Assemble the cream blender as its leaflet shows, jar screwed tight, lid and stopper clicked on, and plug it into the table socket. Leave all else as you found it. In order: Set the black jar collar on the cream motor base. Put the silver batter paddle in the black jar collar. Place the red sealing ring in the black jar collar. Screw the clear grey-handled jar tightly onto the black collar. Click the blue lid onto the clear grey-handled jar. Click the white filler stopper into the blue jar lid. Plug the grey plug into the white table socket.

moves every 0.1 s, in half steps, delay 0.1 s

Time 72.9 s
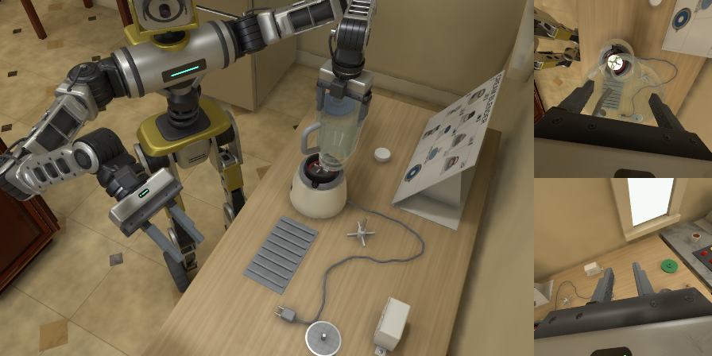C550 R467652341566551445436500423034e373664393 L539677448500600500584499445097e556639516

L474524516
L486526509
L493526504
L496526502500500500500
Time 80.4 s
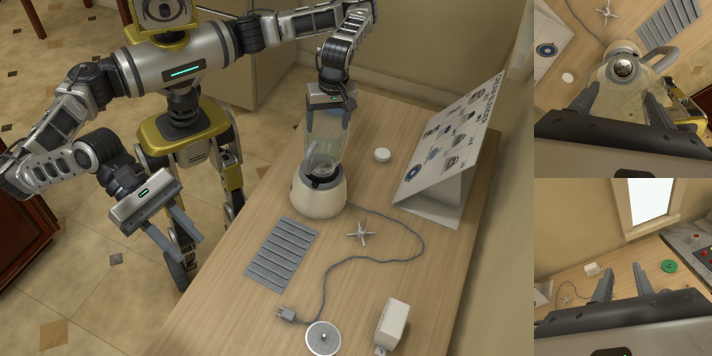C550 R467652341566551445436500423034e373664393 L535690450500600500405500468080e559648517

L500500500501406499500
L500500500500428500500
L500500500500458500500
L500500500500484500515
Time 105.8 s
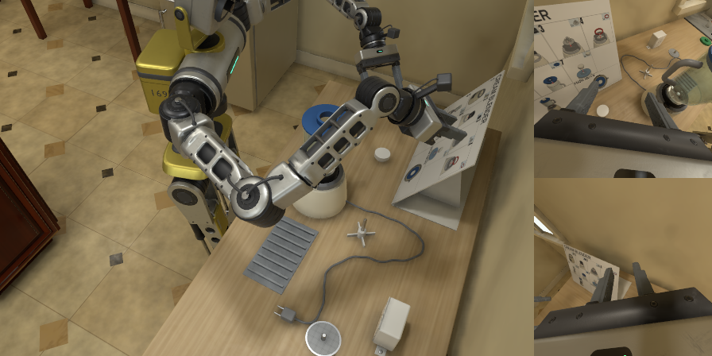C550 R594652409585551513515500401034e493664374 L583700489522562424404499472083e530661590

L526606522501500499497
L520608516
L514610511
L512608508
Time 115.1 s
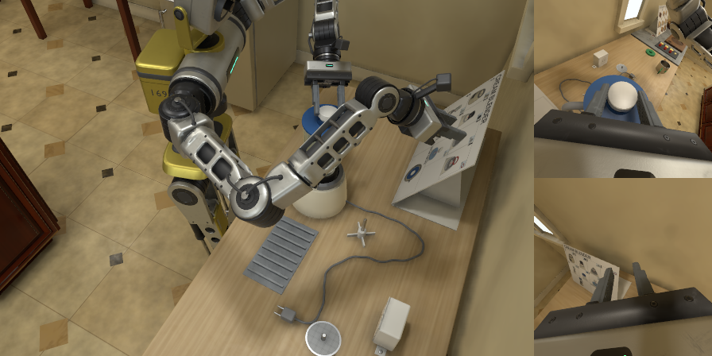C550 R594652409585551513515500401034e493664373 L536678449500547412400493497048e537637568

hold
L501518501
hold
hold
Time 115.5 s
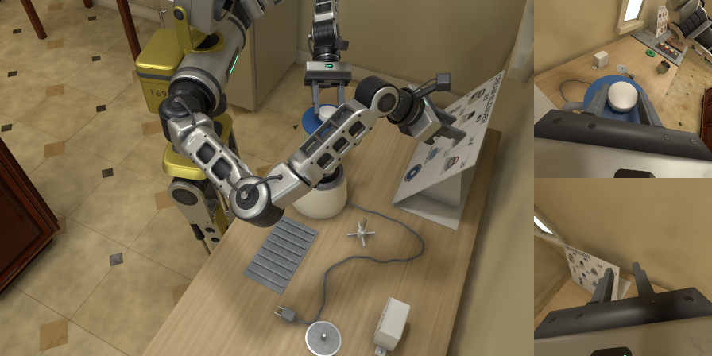C550 R593652409585550513515500401034e493664373 L536678449500547411400494497048e537637568

L501512501
L501508501
L501502501
L501496501
hold
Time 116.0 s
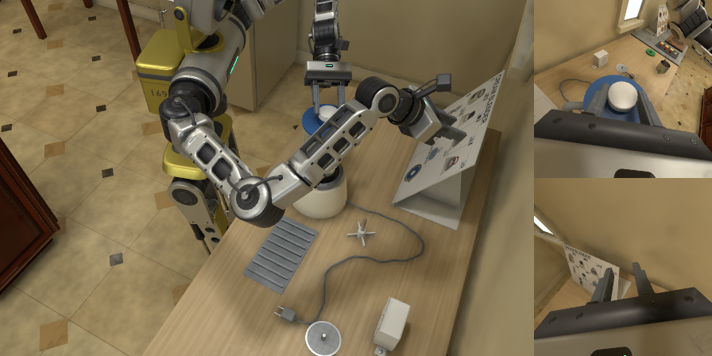C550 R594652409585551513515500401034e493664373 L536677449500548412400493496048e537637568

hold
hold
hold
L500500500500500500522
hold
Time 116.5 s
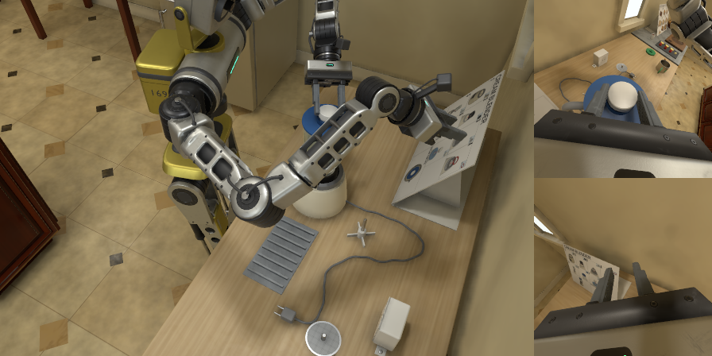C550 R594652409585551513515500401034e493664374 L536677449500548412400492496048e537637568

hold
hold
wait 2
L500500500501500496500
L499500499503500491500e493480493
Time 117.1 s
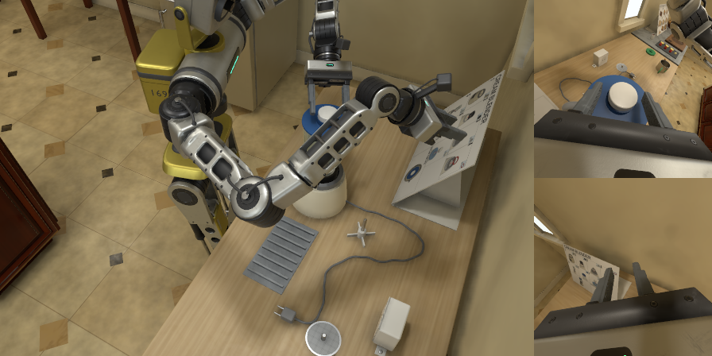C550 R594652409585551513515500401034e493664374 L536677449500548413400493496070e537636568

L497500497502500489500
L497500497501500490500
hold
L501500501501500499500
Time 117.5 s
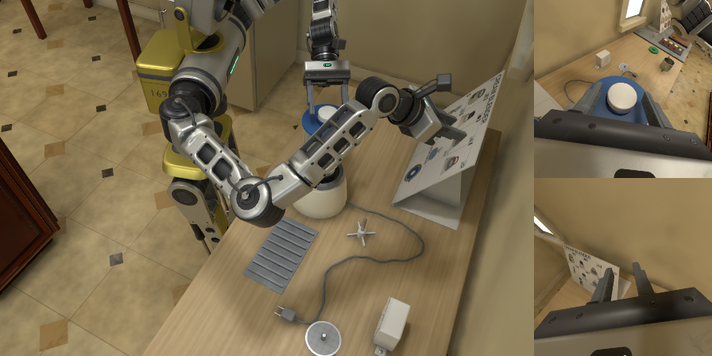C550 R594652409585551513515500401034e493664374 L535677448503549413400500496070e536633566

hold
L500500500500500500466
hold
hold
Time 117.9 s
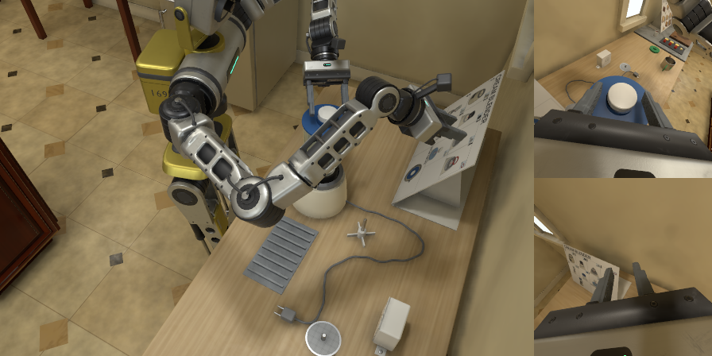C550 R594652409585551513515500401034e493664374 L535677449503550413400500496050e536633566

hold
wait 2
L500504500
L500508500
L500512500
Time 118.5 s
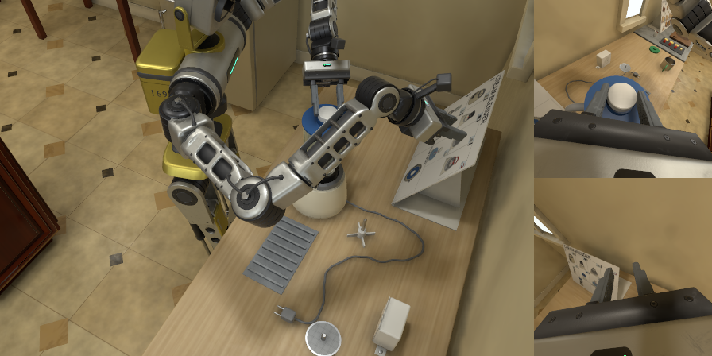C550 R594652409585551513515500401034e493664374 L535677449503549413400500496048e536633566

L500516500
L500520500
L500524500e504504493
hold
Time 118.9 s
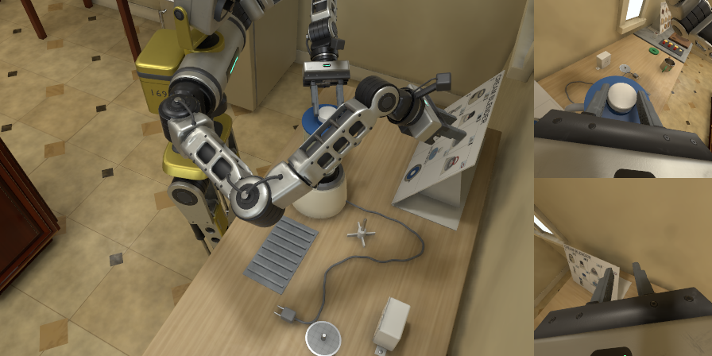C550 R594652409585551513515500401034e493664374 L535677449503548412400500496048e536634567

hold
hold
L500518500
L500510500
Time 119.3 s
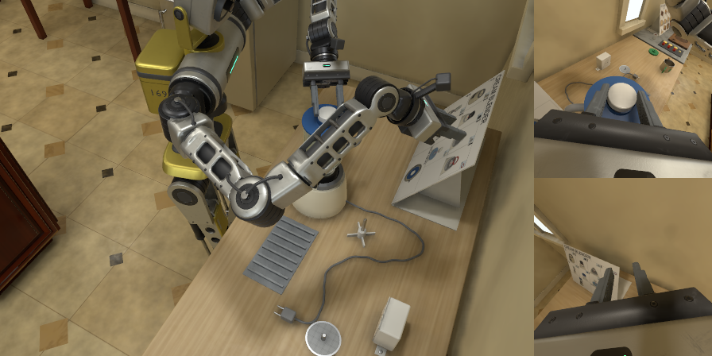C550 R594652409585551513515500401034e493664373 L535677449503547412400500496048e536634567

L500504500
L499498499
L499496499
hold
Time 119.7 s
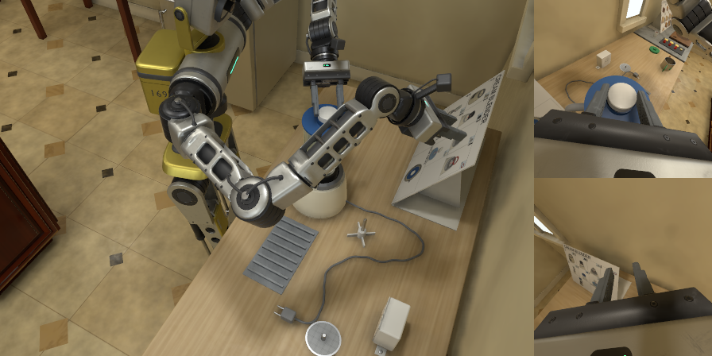C550 R594652409585551513515500401034e493664374 L535677449503550413400500496048e536632566

hold
L500498500500500500523
L499500501
hold
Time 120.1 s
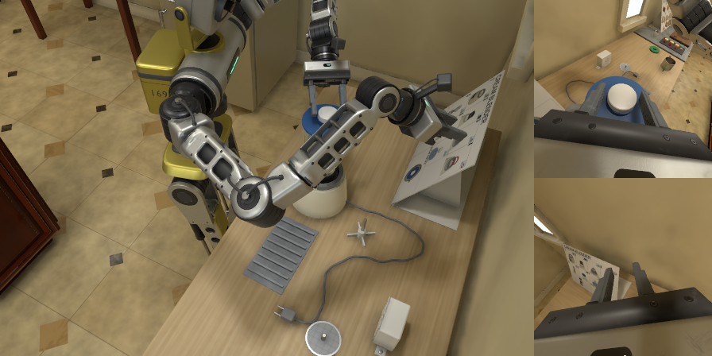C550 R594652409585551513515500401034e493664374 L535677448503550413400500496071e536632566

hold
hold
hold
hold
R493510493500502503503 L500494503
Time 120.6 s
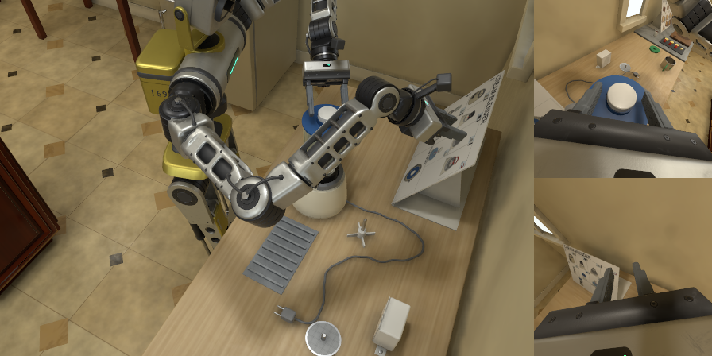C550 R594652409585551513515500401034e493664374 L535677449503550413400500496071e536632566

R483520486499504507507 L502486507e492490509
R468538478498506514500 L502472513e488492519
R455554469498510520503 L504462523e487502532
R445570459498514526500 L505454538
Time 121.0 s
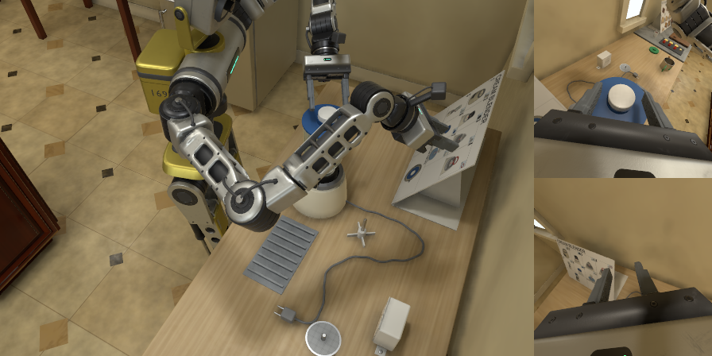C550 R587660404581558509510500401044e489665370 L536672452503550413400500496071e534631570

R436576454498514528503 L509452555
R431582451500514530500 L512454572
R429582450500516530503 L517460579500500500540
R429584453498516531500 L515466575
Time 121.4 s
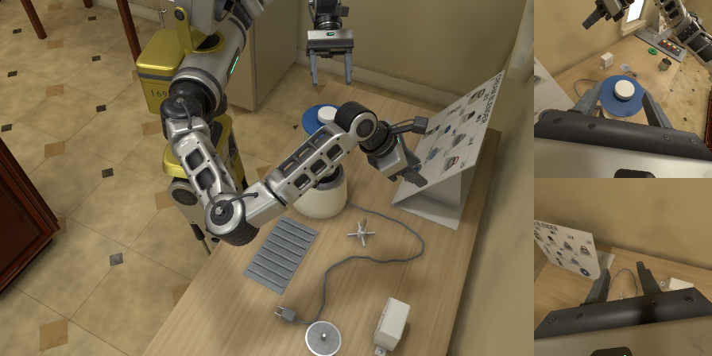C550 R573677394567574500499501400050e478668365 L538662466504550413400500496080e529639585

R429582453501516531504 L513474565
R431582451502516530500 L510482545
R429580450502516530500 L508488527
R428580451504516531500 L505494513
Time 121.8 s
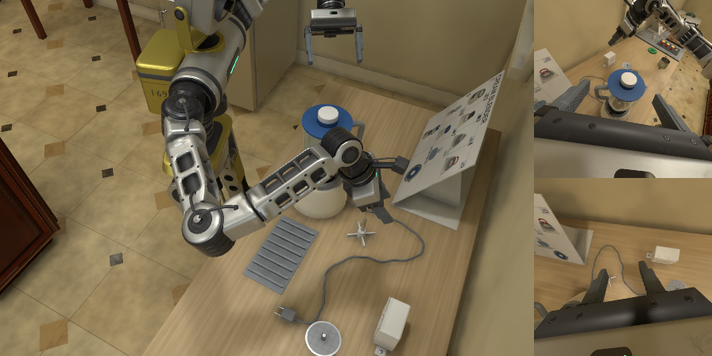C550 R558694384549587494487501401054e468670362 L540658476504550413400500496110e524644593

R428580454504516531500
R428580454507516531500
R428578454507516531504
R428578454507516531500
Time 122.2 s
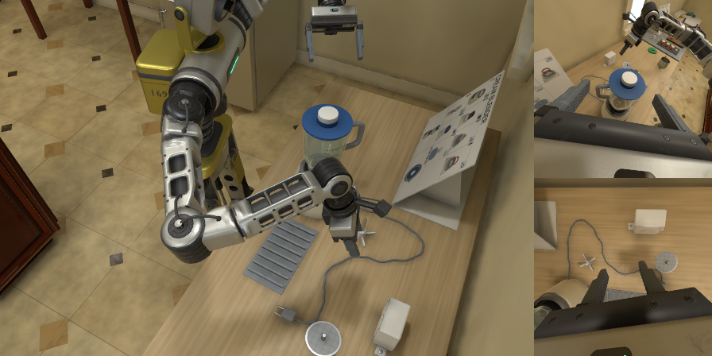C550 R542711374528596494475501403054e458671360 L541657477503550413400500496110e523644593

R429578456508514529500
R429578456509514528497
R429578456509516528500
R426576456509516528500
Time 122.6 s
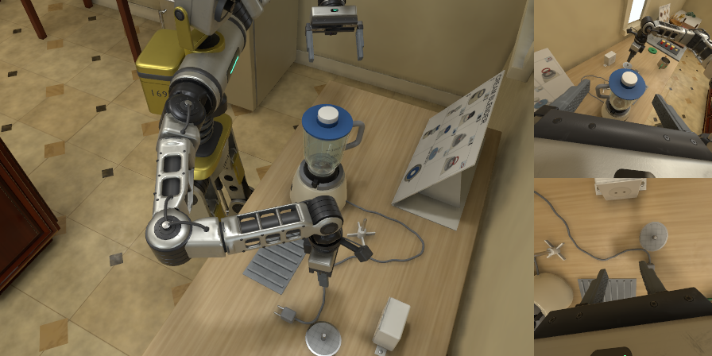C550 R527728365507600498464501407055e451672359 L541657477503550413400500496110e523644593

R429574458509516528500
R437566462509514525500
R448556468509512520500
R461540477506508514500
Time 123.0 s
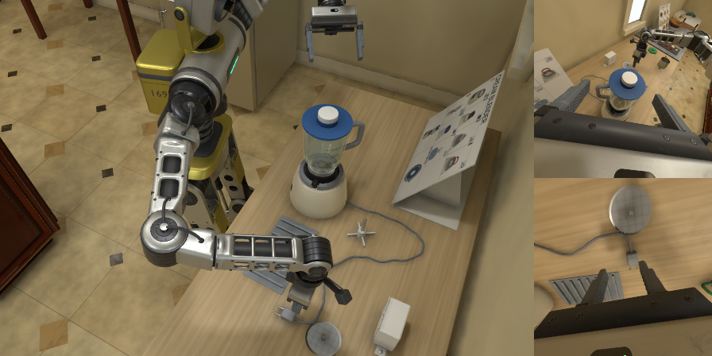C550 R513742357489599506455500411055e449673360 L541657477503550413400500496110e523644593

R475526485503504508500
R490512493502502504500
hold
hold
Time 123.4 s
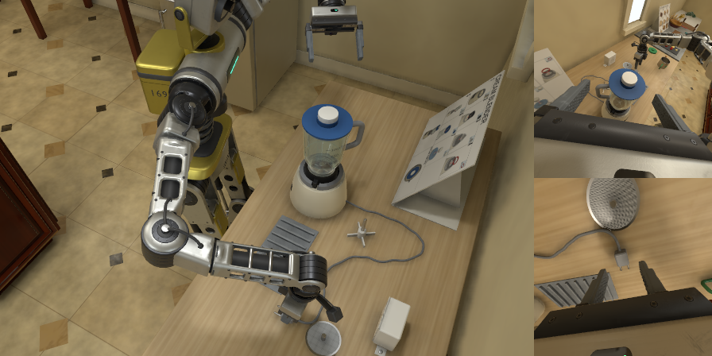C550 R510746355485599508453500412055e449674360 L541657477504550413400500496110e523644593

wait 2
R499506501
R499516501
R497530503
R497538503
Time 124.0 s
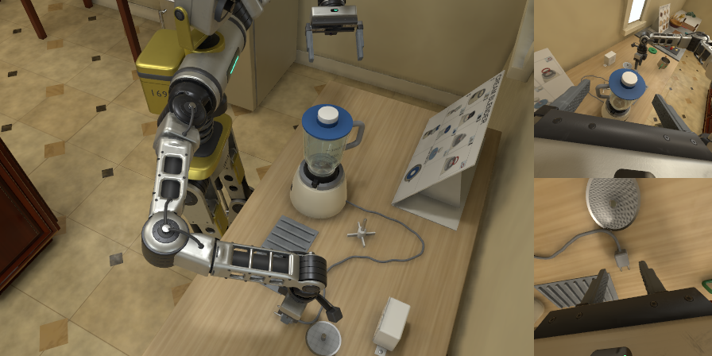C550 R510748355485599508453500412055e449675360 L541657477504550413400500496110e523644593

R499542504
R499542504
R499536501
R499528499
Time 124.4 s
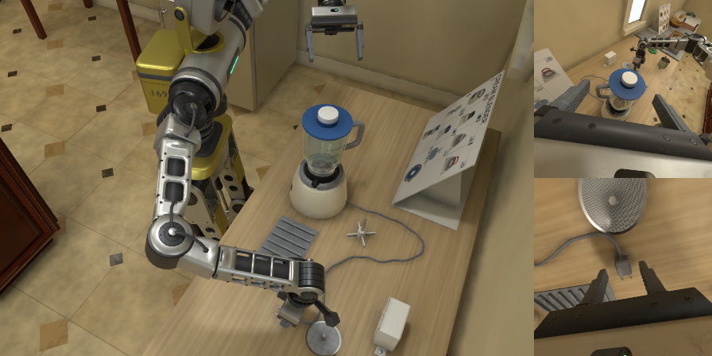C550 R509757356485599508453500412055e451677360 L541657477503550413400500496110e523644593

R500518500
R500512500
R500506500
hold
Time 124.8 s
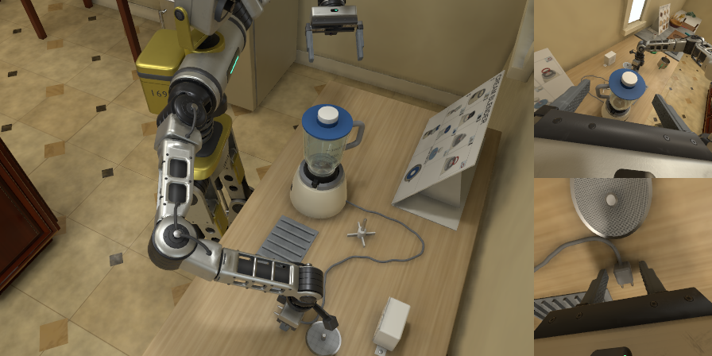C550 R509761356485599508453500412055e451679360 L541657477503550413400500496110e523644593

hold
R500500500500500500460
hold
hold
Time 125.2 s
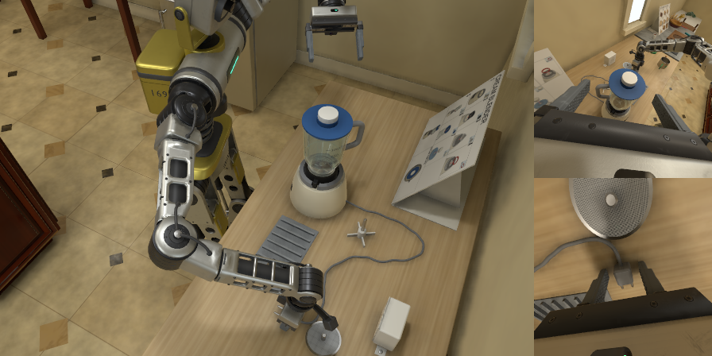C550 R509761356485599508453500412027e451679360 L541657477503550413400500496110e523644593

hold
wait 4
R500486500
R500470500
R500448500
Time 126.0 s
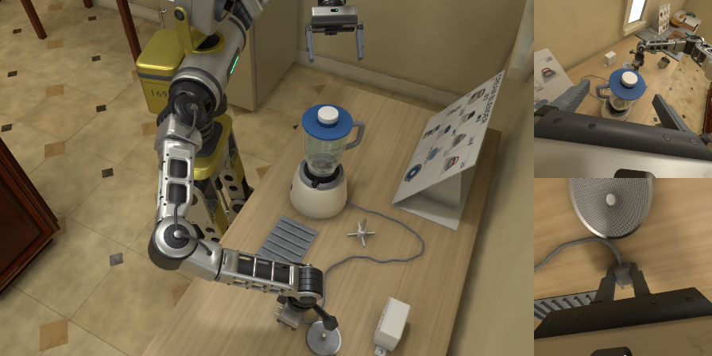C550 R509759356485599508453500412027e451677360 L541657477503550413400500496110e523644593

R500436500
R500442500
R500460500
R500480500
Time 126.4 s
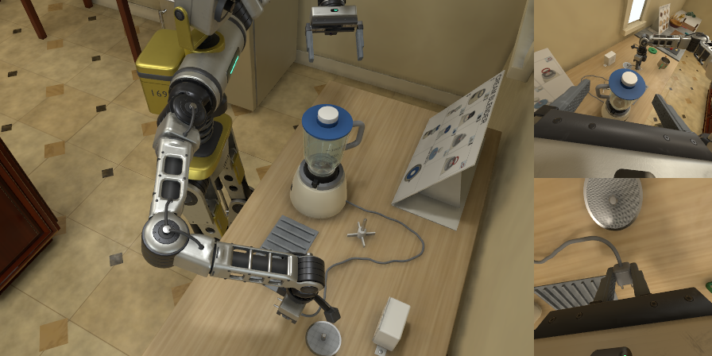C550 R509747356485599508453500412027e448674360 L541657477503550413400500496110e523644593

hold
hold
hold
R503498500500492500500
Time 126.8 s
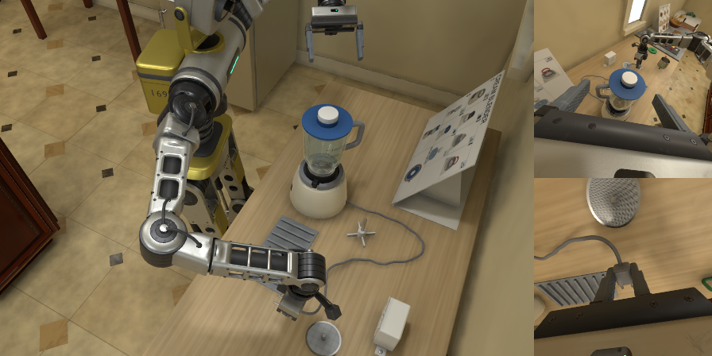C550 R509746356485599508453500412027e448674360 L541657477503550413400500496110e523644593

R503496500500482500500
R506494500500468500500
R507492498500454500500e511498500
R511488497500440500500e514496500
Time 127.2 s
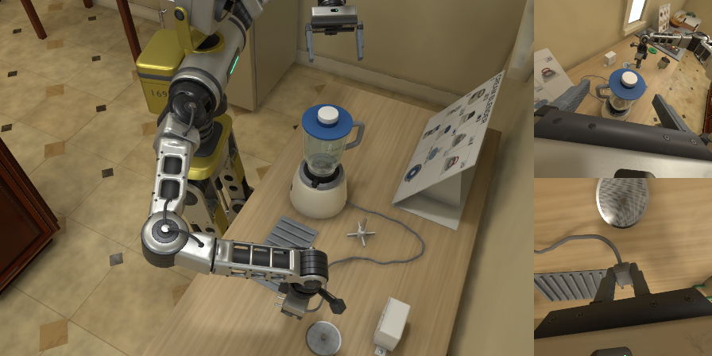C550 R510744356483598504474500403027e449674360 L541657477504550413400500496110e523644593

R516488498500432500500
R517490499500428500500
R517490499500428500500
R518492498500428500500
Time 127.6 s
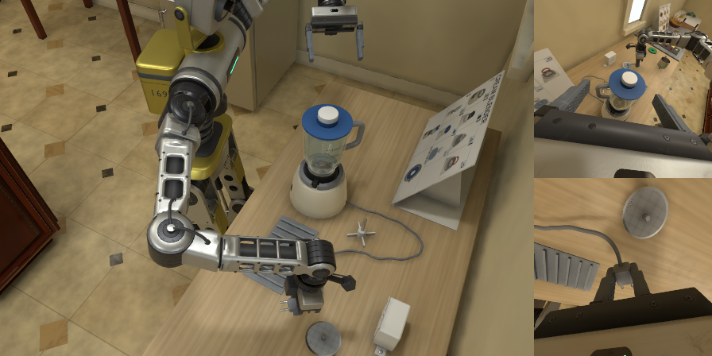C550 R514742356483599496525500403027e452674360 L541657477503550413400500496110e523644593

R520494499500428500500
R520494499500426500500
R520496499500426500500
R523496499500428500500
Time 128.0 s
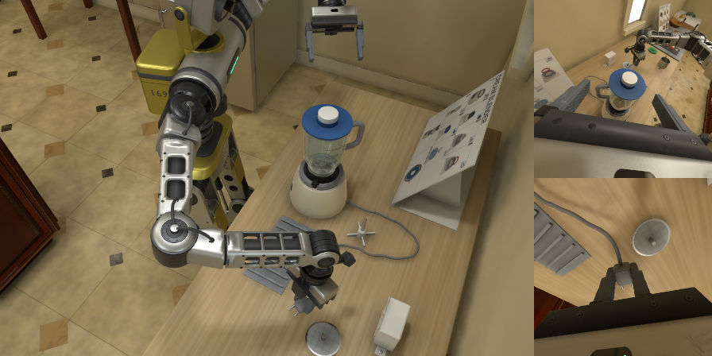C550 R518741355488598488571500430027e453674360 L541657477503550413400500496110e523644593

R523498499500428500500
R521498501501426501500
R521498501501426501500
R523500502500426500500
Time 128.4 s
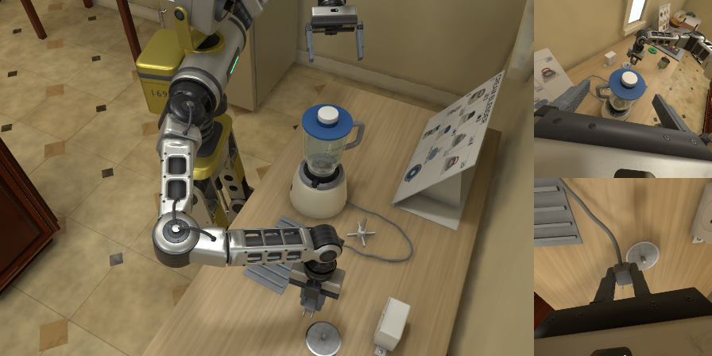C550 R523740355495599484597501477027e454675360 L541657477504550413400500496110e523644593

R523500502500426500500
R523502502500428500500
R523502502501428499500
R523502502501426499500
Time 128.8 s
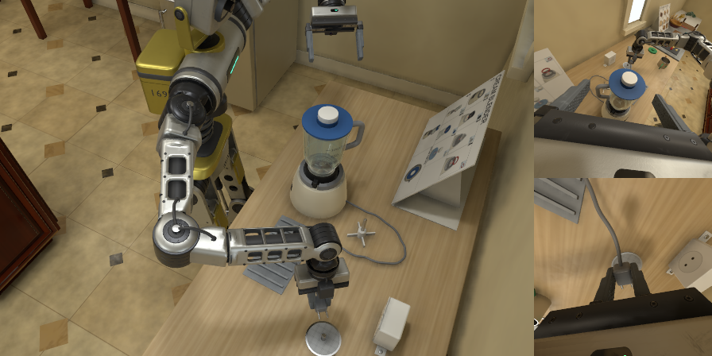C550 R528741356505599484595500530027e454675360 L541657477503550413400500496110e523644593

R521502504500426500500
R524504503500428500500e508496500
R528508505500432500500
R540512504500442500500
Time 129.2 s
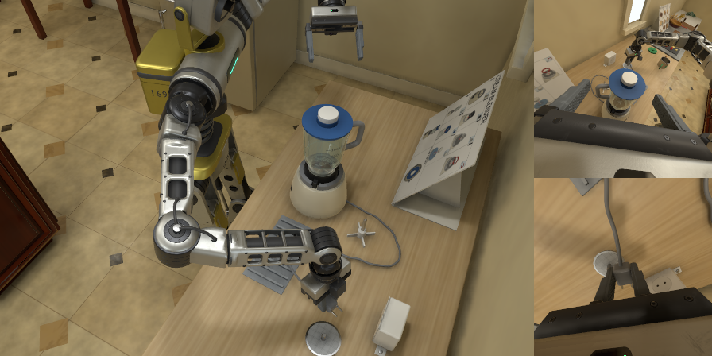C550 R533742356513599489567500574027e455675360 L541658477504550413400500496110e523645593

R548522507500456500500
R554528507500472500500
R554532507499484501500
R543528504
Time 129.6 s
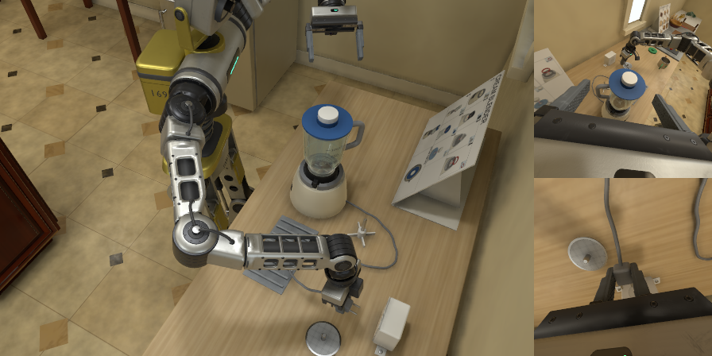C550 R544747358514599492548500587027e465679362 L541657477504550413400500496110e523645593

R528520502499498499500
R513510501
hold
hold
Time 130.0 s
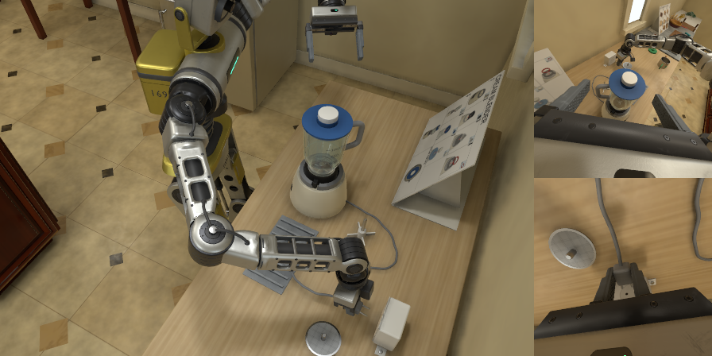C550 R548750358515599492548500588027e469681363 L541657477503550413400500496110e523645593

R500498500
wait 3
R508504497
R517508494
R522510491
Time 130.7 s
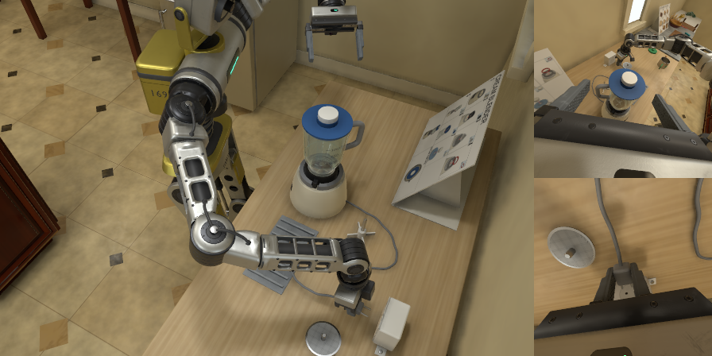C550 R550751357515599492548500588027e471682364 L541657477504550413400500496110e523645593

R525508488
R524504489
R521500489
R518500490
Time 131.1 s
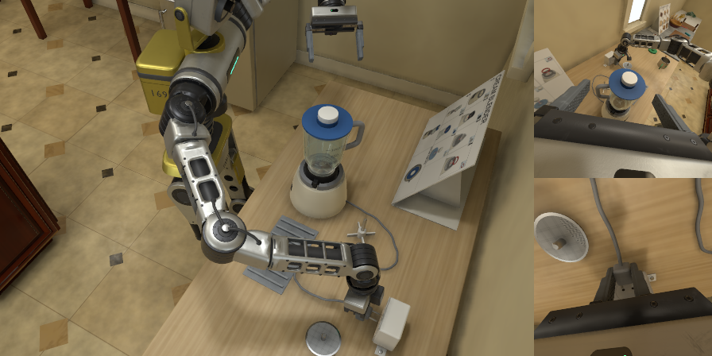C550 R554752355515599492548500588027e476683366 L541657477504550413400500496110e523645593

R517500491
R515498490
R517498491
R517498491
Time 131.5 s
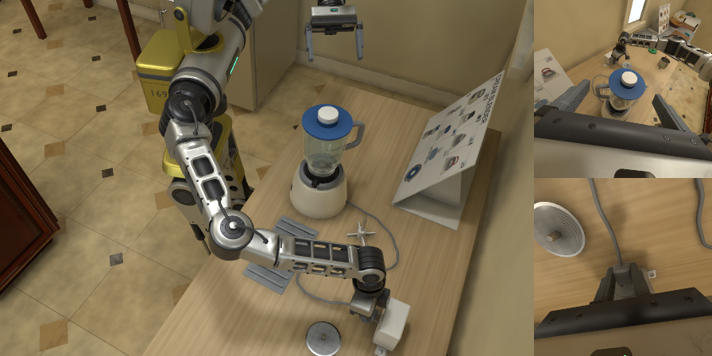C550 R557752354514599492548500588027e480684368 L541657477504550413400500496110e523645593

R512498493
hold
R510498493
hold
hold
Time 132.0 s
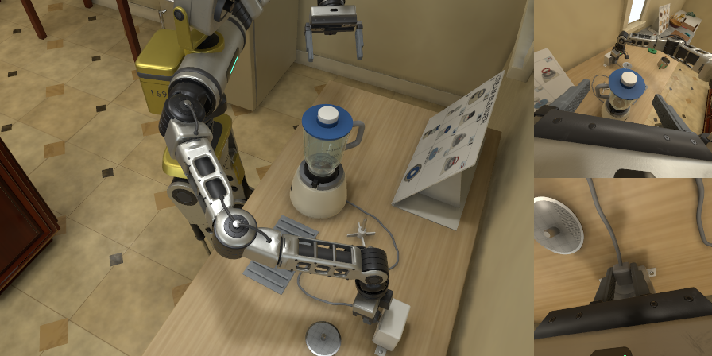C550 R558752353513599493547500588027e481684368 L540657477504550413400500496110e523645593

R512498493
R515498490
R519498488
R524498487
R526500484
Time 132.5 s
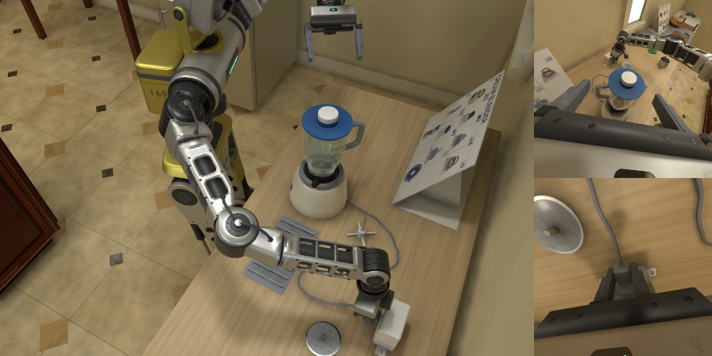C550 R559752353513599493547500588027e482684369 L540657477504550413400500496110e523645593

R524498487
hold
hold
hold
hold
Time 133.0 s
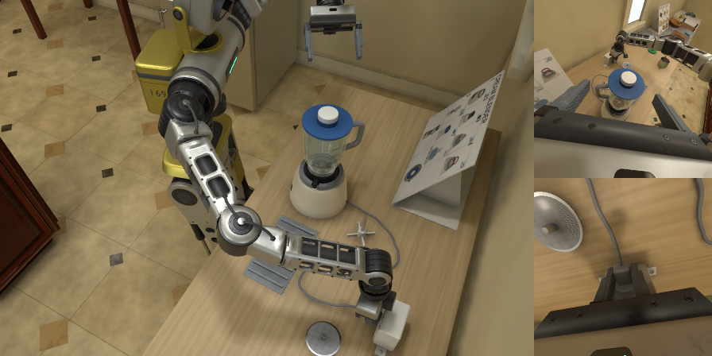C550 R559752353512599493547500588027e483684370 L540657477504550413400500496110e523645593

hold
R519498488
R517498491
R511498494
R506498497
R500498500
